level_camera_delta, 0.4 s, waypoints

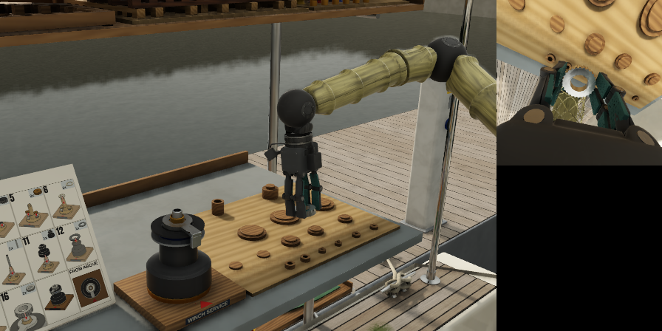R 137 554 1247, 11 99 -9, 62 0 78, 53. Camera 684, 0 34 94, 100 -1 0

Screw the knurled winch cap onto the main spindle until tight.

R376450415503455507494
